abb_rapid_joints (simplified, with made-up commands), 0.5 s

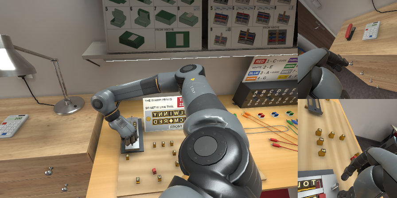R joints 60 75 -77 91 -76 103 24, 415 -306 963, 1 -1 -100, -100 -6 -1, 9, tips 17 28 123, 25 64 125, 6 43 75, -13 40 67. L joints 42 56 -20 124 51 -99 50, 570 209 1182, 0 0 -100, -100 0 0, 96, tips 17 13 122, 29 -106 123, 6 -107 125, -18 -107 121. Torso joints 724. Base. Head -51 38. Camera 106 -67 1493, 50 -62 -61, -78 -63 0
T_ROB_R: MoveAbsJ [60.2,74.9,-77.0,90.9,-75.9,102.6,24.3], v10, fine, tool0;
T_ROB_R: g_MoveTo 9.5;
T_ROB_R: Set_thumb [16.7,27.8,123.4];
T_ROB_R: Set_index [25.1,64.2,125.3];
T_ROB_R: Set_middle [5.6,43.3,74.7];
T_ROB_R: Set_ring [-13.1,40.2,66.7];
T_ROB_L: MoveAbsJ [42.4,56.0,-20.5,123.6,51.0,-99.2,50.1], v10, fine, tool0;
T_ROB_L: g_MoveTo 96.0;
T_ROB_L: Set_thumb [16.9,12.6,122.0];
T_ROB_L: Set_index [29.1,-106.0,123.5];
T_ROB_L: Set_middle [5.6,-106.9,124.6];
T_ROB_L: Set_ring [-18.0,-107.0,121.0];
Set_torso [724.3];
Set_base [0.0,0.0,0.0];
Set_head [-50.9,37.6];

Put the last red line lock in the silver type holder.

T_ROB_R: MoveAbsJ [41.6,101.4,-75.4,117.1,-56.8,70.6,54.3], v300, fine, tool0;
T_ROB_R: g_MoveTo 9.1;
T_ROB_R: Set_thumb [16.9,28.2,124.2];
T_ROB_R: Set_index [25.0,64.3,125.3];
T_ROB_R: Set_middle [5.6,43.3,74.9];
T_ROB_R: Set_ring [-13.3,40.2,65.9];
T_ROB_L: MoveAbsJ [42.4,56.0,-20.6,123.5,50.9,-99.1,50.1], v10, fine, tool0;
Set_base [0.0,0.0,-0.1];
Set_head [-50.7,37.6];
